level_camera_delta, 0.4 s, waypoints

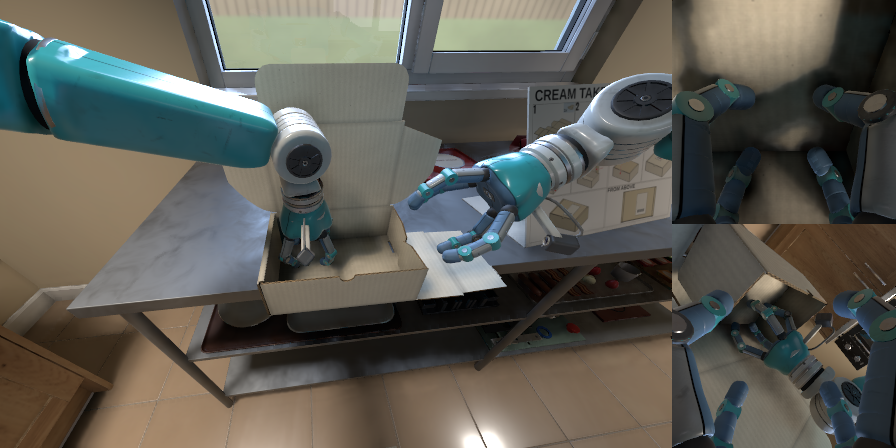R 130 190 233, -81 58 -9, -58 -82 -7, 91, tips 0 -53 123, 52 0 123, 0 52 123, -52 0 124. L -51 307 302, -2 99 16, -62 11 -77, 58, tips 0 36 123, 36 0 123, 0 -36 123, -36 0 123. Base. Head -7 39. Camera 326, 0 63 78, 100 0 0

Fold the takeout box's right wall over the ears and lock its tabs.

R604532503500500494487t500504500i497500500m500498500r503500500 L499512499502500500507t500507501i513500502m500500500r500500500 B500500500
